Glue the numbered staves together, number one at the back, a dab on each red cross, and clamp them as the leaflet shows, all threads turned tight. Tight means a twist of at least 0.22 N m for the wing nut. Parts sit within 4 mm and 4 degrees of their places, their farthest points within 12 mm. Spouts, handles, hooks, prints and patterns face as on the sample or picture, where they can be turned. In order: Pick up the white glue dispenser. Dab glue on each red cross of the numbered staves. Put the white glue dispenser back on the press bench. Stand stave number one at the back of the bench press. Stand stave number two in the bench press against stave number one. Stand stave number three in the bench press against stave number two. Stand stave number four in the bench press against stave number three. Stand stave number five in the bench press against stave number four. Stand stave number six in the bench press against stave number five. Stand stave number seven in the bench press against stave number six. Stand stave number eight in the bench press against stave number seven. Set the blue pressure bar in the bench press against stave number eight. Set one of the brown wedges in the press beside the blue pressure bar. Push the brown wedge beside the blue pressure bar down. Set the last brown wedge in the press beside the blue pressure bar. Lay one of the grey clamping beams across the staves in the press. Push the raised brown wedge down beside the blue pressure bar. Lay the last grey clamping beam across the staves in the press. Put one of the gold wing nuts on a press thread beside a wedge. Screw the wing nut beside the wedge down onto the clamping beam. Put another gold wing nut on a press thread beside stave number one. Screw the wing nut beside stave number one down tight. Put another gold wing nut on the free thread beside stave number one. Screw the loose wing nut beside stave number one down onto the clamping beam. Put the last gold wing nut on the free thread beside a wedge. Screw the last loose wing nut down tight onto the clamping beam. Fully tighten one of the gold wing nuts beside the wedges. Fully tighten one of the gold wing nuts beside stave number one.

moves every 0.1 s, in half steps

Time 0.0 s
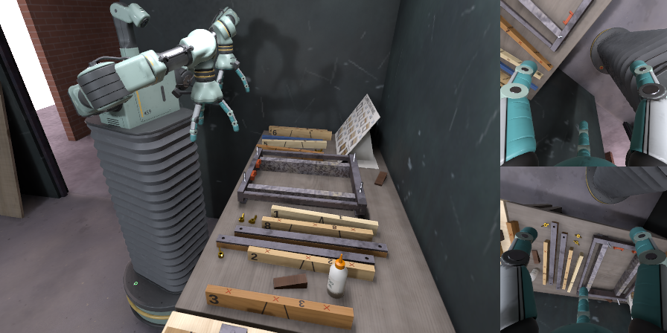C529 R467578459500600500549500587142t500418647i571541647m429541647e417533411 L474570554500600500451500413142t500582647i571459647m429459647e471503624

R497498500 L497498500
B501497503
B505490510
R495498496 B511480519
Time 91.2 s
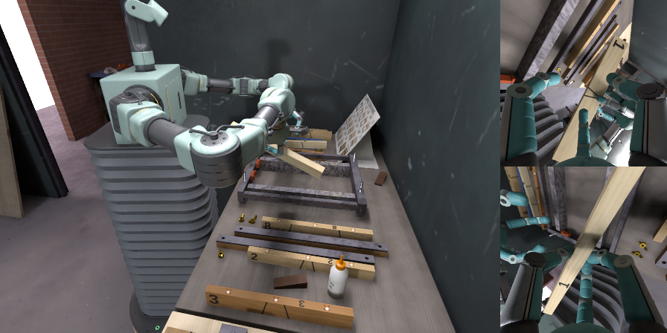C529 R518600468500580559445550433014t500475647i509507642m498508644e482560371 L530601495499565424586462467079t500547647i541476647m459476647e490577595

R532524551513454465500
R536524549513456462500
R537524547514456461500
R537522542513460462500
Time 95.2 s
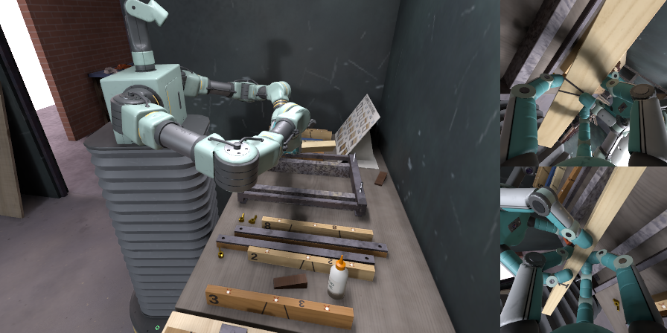C529 R530608482500572569499569428014t500475647i509507642m498507644e490570382 L530607486505565424587460471056t500534646i536479646m472487645e491581591

Lt500484495m520508492
Lt500485495i473517490m518503494
Li476517492m515498496
Li476518491m516497496
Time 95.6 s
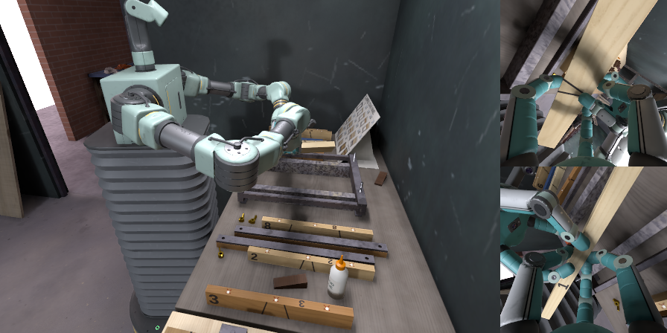C529 R530608482500572569499569428014t500475647i509507642m498507644e490570382 L530607486505565424587459471047t500529645i535478646m477494643e492581591

Li476519491m516496496
hold
Rt500515494i492494495m511489491 Lt500488496i476519491m517495495
Rt500505498i497498498m503495497
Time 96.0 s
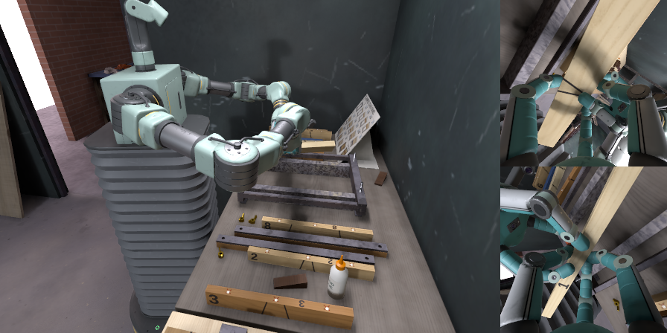C529 R530608482500572569499569428014t500475647i509507642m498507644e490570382 L530607486505565424587459471047t500529645i536478647m478493644e492581591

Rt500499500i501500500m499500500 Li476520491m517494495
Rt500498500i502501500m498501500
Rt500497500i503501500m497501500 Lt500488496i473516491m514505494
Rt500496500i503502500m497501500
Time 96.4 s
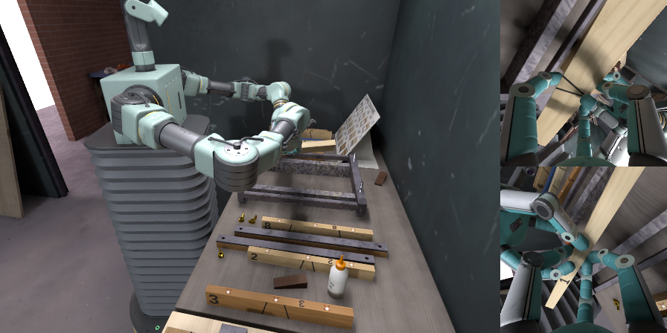C529 R530608481500572569499569428019t500472647i511509643m495509645e490570382 L530607486505565424587460471047t500527645i540479647m481490644e491581591

Rt500492499i511505502m481507500
Rt500496499i512505503m479507501 Lt500492497m513501495
Rt500501500i510504503m483505502 Lm513498496
Rt500504500i506503502m492502501 Li473518491
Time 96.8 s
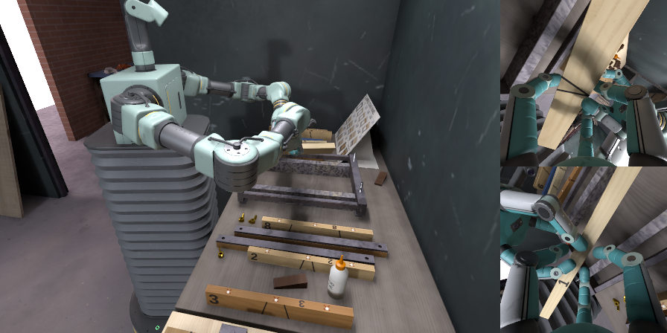C529 R530608481500572569499569428042t500467647i522513645m477515646e490570382 L530607486505565424587460471043t500524644i538477647m481496642e491581591

R497496498 Lm513497496
R495488489i502501501
R496474478 Lm513497496
R496462468i501500500 Lm513496496
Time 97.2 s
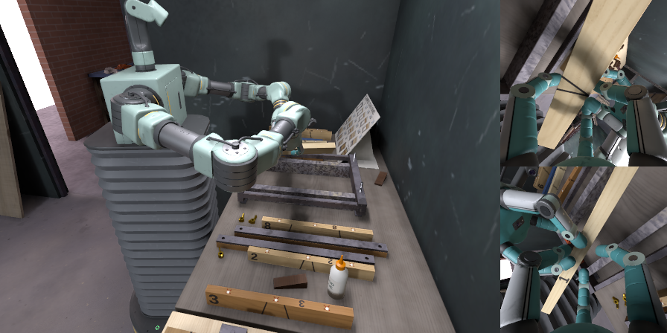C529 R530606479500572569499569428044t500470647i525515647m474515646e489569381 L530607486505565424587460471043t500524644i539478647m481496642e491581591

R499456454498502503500 L500496503502498501500
R503468425484520515500e481450469 L519496511511488513500
R508484397469540532500 L542496521521478525500
R511500379462556542500 L557500527527470534500
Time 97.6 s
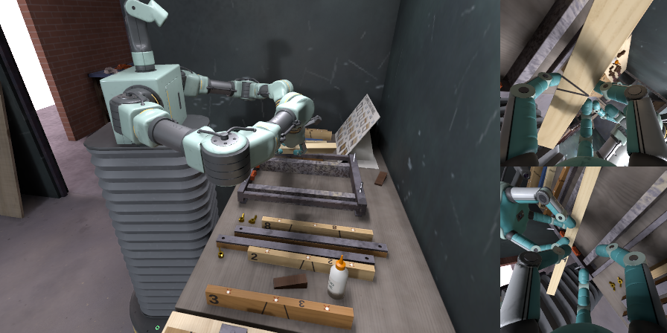C529 R531601466501578562484562423044t500470647i526515646m474515646e486561375 L534607488504569428591468475043t500524644i539478647m481495642e493578589

R511508379461562543500 L559504528530468534500i472518490m514495496
R511514387465566538500 L556512528531466532500
R509518395467568535500 L554516527530464530500
R508524404471572533500 L553524526532462528500
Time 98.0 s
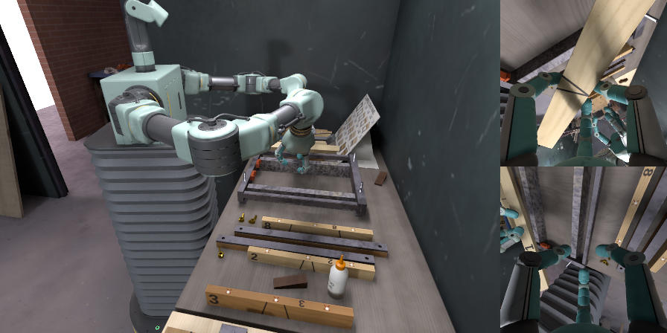C529 R534604444501591542439534429044t500470647i526515646m474515646e481554370 L545610494502583444599493492043t500524644i540479647m482495642e499569582

R506530413473574530500 L548530525530460527500
R505534422477576528500 L545538523532460524500
R506536428480576525500 L542542521532458521500m514494495
R506538435482578521500 L537546517533458519500
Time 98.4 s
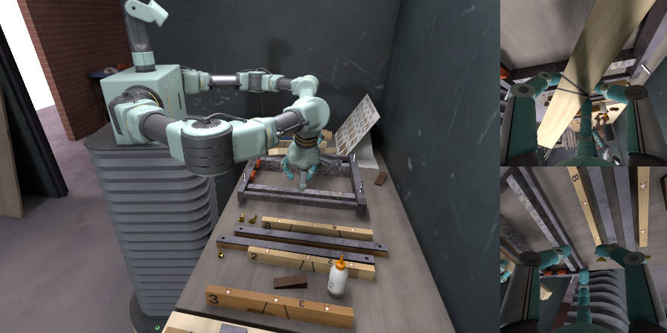C529 R535611427500596527407510465044t500470647i526515646m474515646e479553368 L554618499499592462598509519043t500524644i540479647m482495642e504565571

R505540439483580520500 L533550516531456518500
R504542446485582517500 L528554516533456516500
R504542451487582515500 L527556514532456514500
R503542455488582513500 L523556512533456509500
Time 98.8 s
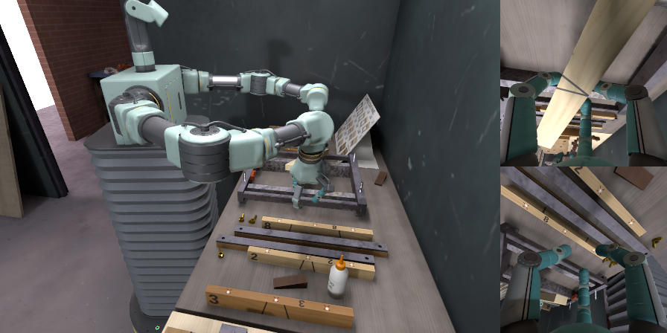C529 R537619416500598518401497516044t500470647i526515646m474515646e478556366 L561629502496598481587513548043t500524644i540479647m482495642e507564557

R502544457489582512500 L520558510532458506500
R501546461489582512500 L514550508529462504500m514493496
R502546464489582509500 L508540506524470505500
R502544470490584507500 L504522505513482502500
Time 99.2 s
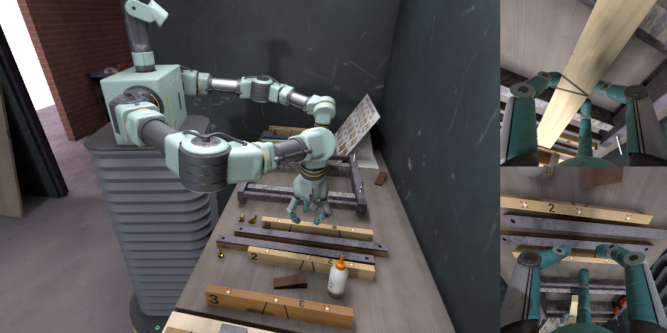C529 R538628407500599510424493565044t500470647i526515646m474515646e477560366 L565639504494600499572505570043t500524644i540479647m482494642e508568542

R501546471491584506500
R500546473494584505500 L495496506501498498500
R500546476492584504500 L494494505
R500546476492584504500
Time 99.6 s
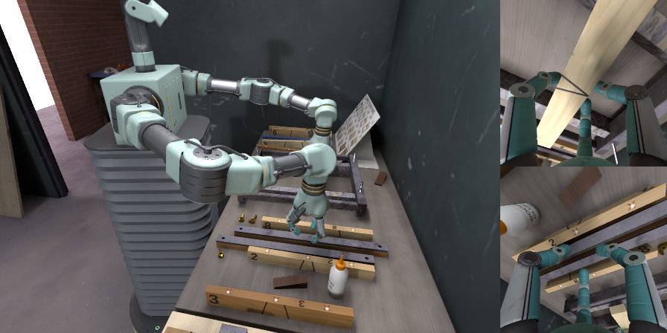C529 R539638402500600505470495595044t500470647i526515646m474515646e476566366 L565641504494600501569503572043t500524644i540479647m482494642e508568540

R501548478493582502500 L494496501
R500542480494572501500
R499532487494558501500
R498516493497534500500
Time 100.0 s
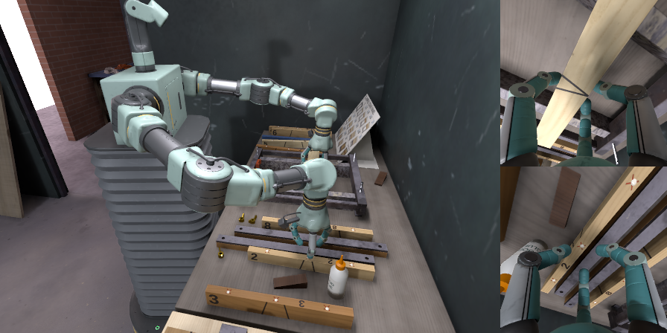C529 R539646397500600501517499599044t500470647i526515646m474515646e476572367 L565641504494600501569503572043t500524644i540479647m482494642e508568539

R498504499 Lt500495498i470517490m514493496
hold
hold
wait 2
R498496503 L492494504
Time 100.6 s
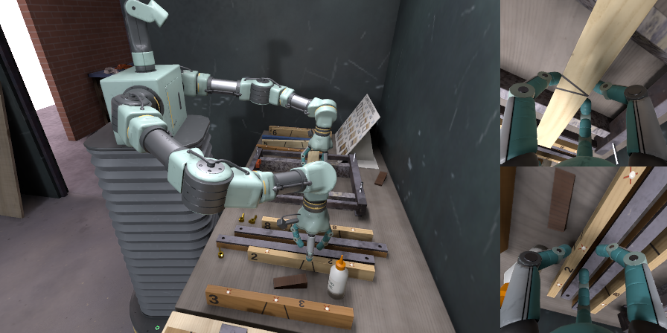C529 R539647397500600501523499597044t500470647i526515646m474515646e476573367 L565641504494600501569503572043t500524644i540479647m482494643e508568539

R496496505 L491494506
hold
hold
hold
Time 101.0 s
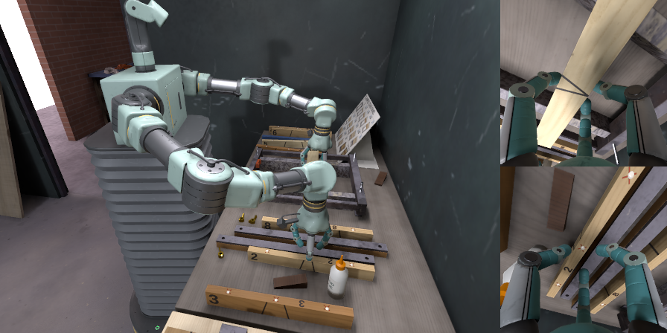C529 R539647397500600501523499597044t500470647i526515646m474515646e476573367 L565640505494600501569503572043t500524644i540479647m482494643e508568541

R496514502498502499500 L494502501503500502500
R495530504 L494510498505500504500i470516490m514492496
R495542504 L493520500
R496538502 L493522502
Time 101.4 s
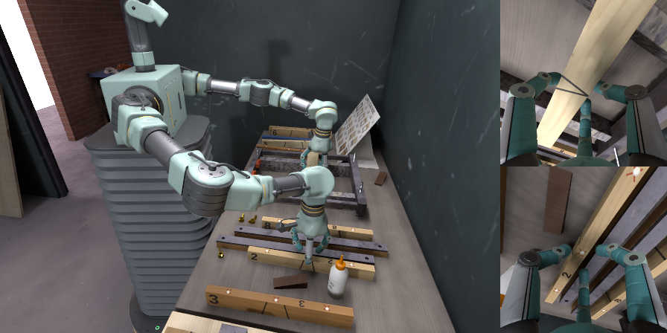C529 R539652397500600500524500597044t500470647i526515646m474515646e476575368 L565643504493600503569503572043t500524644i540478647m482494643e508570536

R496524502 L494520505
L495512504
R498498503
hold
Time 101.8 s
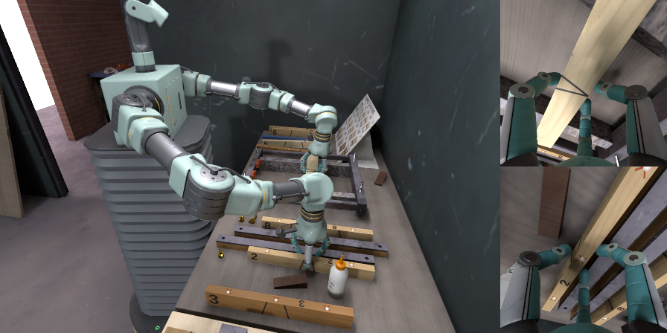C529 R539656398500600500524500597044t500470647i526514646m474515646e476577368 L565646504493600503569503572043t500524644i540478647m482494643e507572535

hold
Rt500504500i497499500m503498500 Lt500497499i477513494m509497497
Rt500505500i496498500m503497500 Lt500499500i492505499m503498500
Rt500505500m503497500 Lt500501500i501500500m499499500
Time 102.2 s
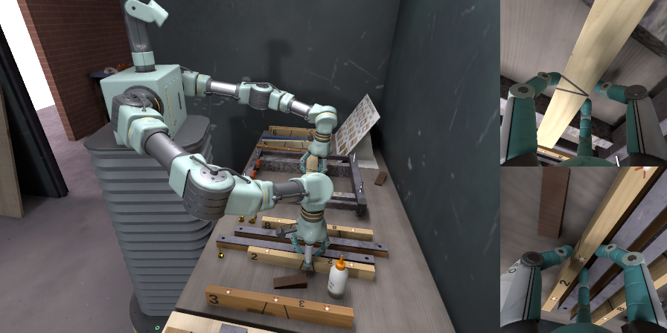C529 R539656398500600500524500597037t500474647i523513646m477514646e477577368 L565646504493600503569503572044t500524644i541478647m481494643e507572535

Rt500505500i496498500m503498500 Lt500502500i502499500m498498500
Rt500505500i496498500m504498500 Lt500503500i502499500m497498500
Rt500505500i499499500m504498500 Lt500504500i503499500m496497500
Rt500499500i501500500m504497500 Lt500517502i509494500m483487503
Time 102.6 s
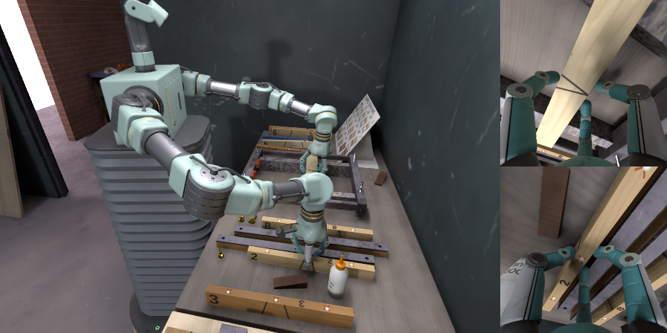C529 R539656398501600500524500597032t500478647i521513647m480513647e477577368 L565646504493600503569503572053t500529644i544476647m477492643e507572535

Rm504497500 Lt500518502i508494499m482486503
Rm504496500 Lt500515502i504497499m485488503
Rm505496500 Li498500499m492493501
Rt500505498i496497498m504496497 Li495502500
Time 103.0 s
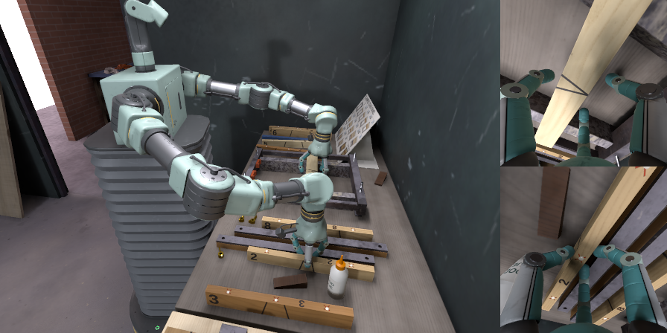C529 R539656398501600500524500597031t500475647i522513647m483511647e477577368 L565646504493600503569503572082t500546647i549472647m461478646e507572535

Rt500512495i487492494m511492493 Lt500502500i494503500m498498500
Rt500518492i480488490m517488489 Lt500501500i494504500
Rt500519491m517487489 Li495503500
R498494503t500520491i490490494m512488492e510494507 L494496505500500497500
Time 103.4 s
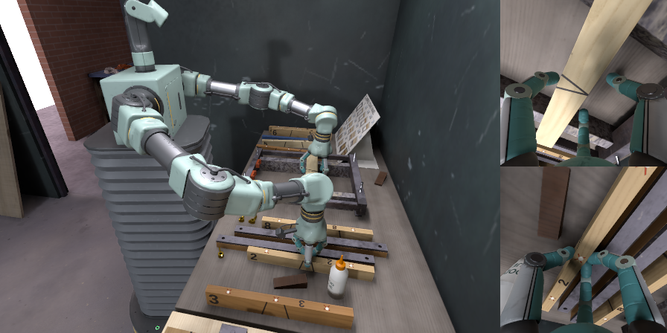C529 R539656398500600500524500597016t500477646i508510642m493510642e477577368 L565646504493600503569503572079t500547647i542476647m459477646e507572535

R498486503i497490497m506488495 L491494506498500489500
R498476503t500519492i498489497m504487495 L490490507495498479500
R498464503t500518492i492490494m509488492 L489488509493498472500
R498448503 L487484508490498470500
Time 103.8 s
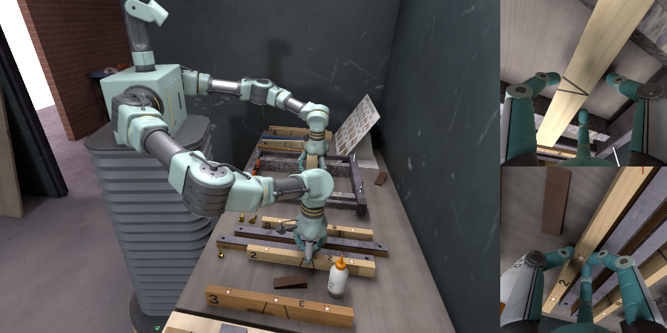C529 R539652398501600500524500597016t500477646i508510642m494510642e477575368 L564645505506600501568495573079t500547647i541476647m459477646e508571548

R496430502 L486484505489500467500
R497416500 L486484505489500467500
R497426500 L486486505489500467500
R499456502 L488486506489498467500
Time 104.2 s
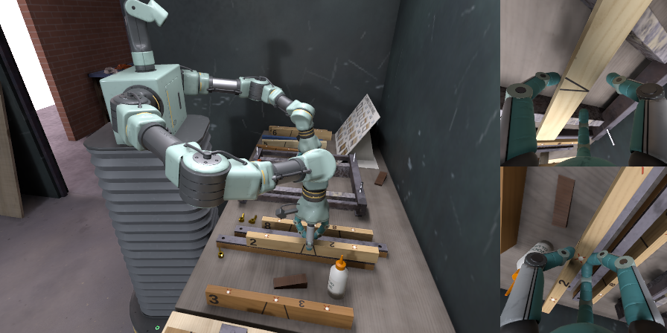C529 R539639398501600500524500597015t500477646i508510642m494510642e476568366 L563642505527596495566485574079t500547647i541476647m459477646e505571563

R498484503499500502500 L500488503491500471500
L522490496493500475500
R499496502 L543492492496500482500
L551494488496500485500
